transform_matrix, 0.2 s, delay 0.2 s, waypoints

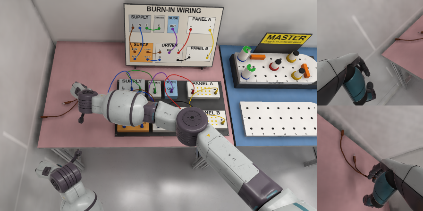R 845 308 69, 33 -36 -87, 76 65 2, 55, tips 21 20 153, 34 96 154, 9 95 155. L 479 511 75, -1 1 -100, -49 -87 0, 10, tips 25 -36 133, 26 -80 135, 9 -54 93. Base. Camera 216 198 1201, 38 -18 -91, -28 -96 7
right matrix: -0.555 0.762 0.333 0.845 0.673 0.647 -0.359 0.308 -0.489 0.025 -0.872 0.069; gripper: 0.055; thumb: 0.021 0.020 0.153; index: 0.034 0.096 0.154; middle: 0.009 0.095 0.155
left matrix: 0.870 -0.492 -0.007 0.479 -0.492 -0.870 0.008 0.511 -0.010 -0.003 -1.000 0.075; gripper: 0.010; thumb: 0.025 -0.036 0.133; index: 0.026 -0.080 0.135; middle: 0.009 -0.054 0.093
base: 0.000 0.000 0.000

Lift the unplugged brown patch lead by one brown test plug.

right matrix: -0.551 0.764 0.336 0.857 0.658 0.645 -0.388 0.300 -0.513 0.007 -0.858 0.060; gripper: 0.056; thumb: 0.022 0.021 0.153; index: 0.034 0.097 0.155; middle: 0.009 0.096 0.155
left matrix: 0.870 -0.492 -0.007 0.479 -0.492 -0.870 0.007 0.511 -0.009 -0.003 -1.000 0.075; gripper: 0.009; middle: 0.009 -0.054 0.092
base: -0.001 0.000 -0.001
